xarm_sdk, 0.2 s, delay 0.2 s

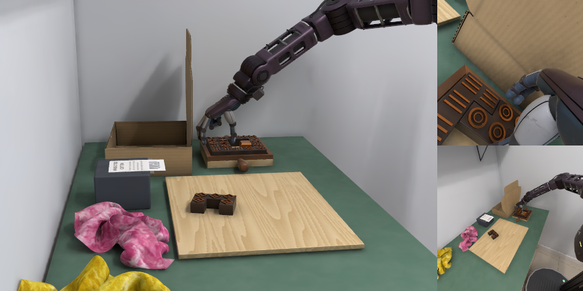R 546 -401 832, 0 -1 -100, 100 0 0, 61, tips 12 2 105, 20 76 105, 5 76 105, -9 35 47, -19 35 43. Base. Camera 749 1040 1224, -14 -95 -27, -99 14 1
arm.set_servo_cartesian([545.8, -401.2, 831.9, 180.0, 0.4, 90.0])
arm.set_gripper_position(644)
arm.move_thumb(12.5, 2.4, 104.6)
arm.move_index(19.7, 76.1, 105.1)
arm.move_middle(5.4, 76.2, 104.9)
arm.move_ring(-8.8, 35.2, 47.2)
arm.move_little(-18.5, 35.5, 43.0)
base.move(0.0, 0.0, 0.0)

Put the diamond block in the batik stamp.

arm.set_servo_cartesian([539.1, -360.8, 845.9, 180.1, 0.1, 88.3])
arm.set_gripper_position(484)
arm.move_thumb(12.5, 11.5, 104.7)
arm.move_index(19.7, 68.3, 105.2)
arm.move_middle(5.4, 67.6, 105.1)
arm.move_ring(-8.8, 34.2, 55.9)
arm.move_little(-17.4, 32.5, 49.6)
base.move(0.0, -0.2, 0.0)
